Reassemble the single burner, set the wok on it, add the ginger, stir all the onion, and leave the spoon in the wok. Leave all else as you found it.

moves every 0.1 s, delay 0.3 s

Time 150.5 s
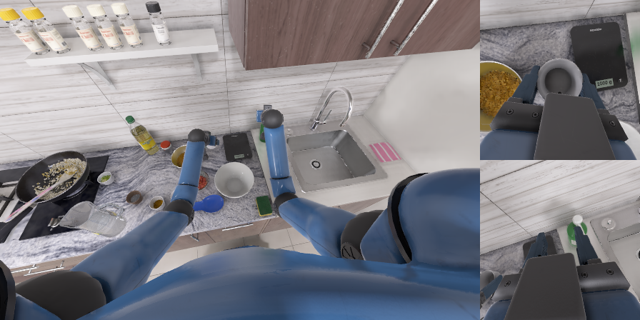C556 R529637413498556583600500502050e543644297 L460683401508581558599500487069e450638287 E490556

L499534500
L499529499
L500523499
L500516499
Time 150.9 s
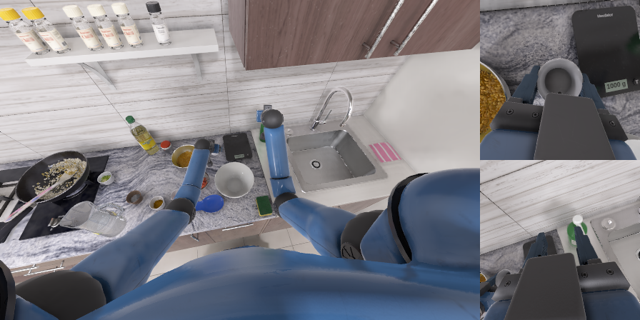C556 R529637413498556583600500502050e544644297 L461701401508581558599500487069e450637289 E490556

L500511499500501500516
L499506499
L499502500
hold
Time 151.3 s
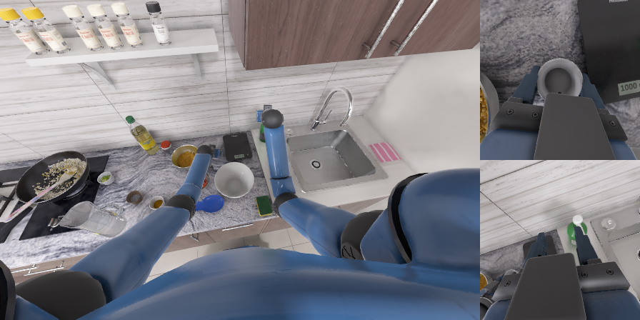C556 R529637413498556583600500502050e544644297 L461708401508581558599500486069e450635291 E490556

hold
hold
hold
hold
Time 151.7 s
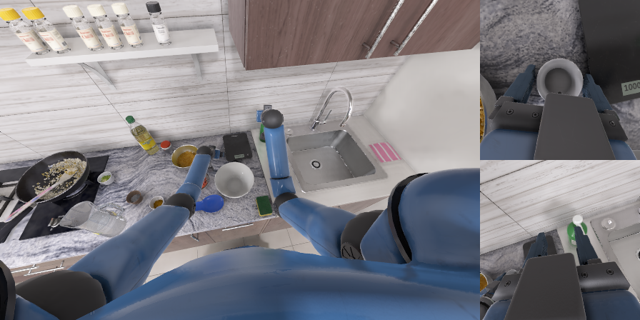C556 R529637413498556583600500502050e544644297 L461708401509581558599500486085e450635292 E490556

hold
hold
L500499499
hold
